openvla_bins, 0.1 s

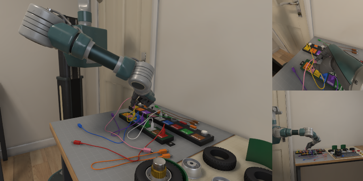R -5 57 734, -45 66 60, 70 -16 69, 0, tips 15 36 124, 16 57 126, 7 45 63, -10 43 56, -22 41 51. Base. Camera 293, 3 -98 -21

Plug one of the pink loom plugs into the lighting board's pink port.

126 130 129 129 129 127 0 128 128 128 128 128 128 128 128 128 128 128 128 128 128 128 128 128 128
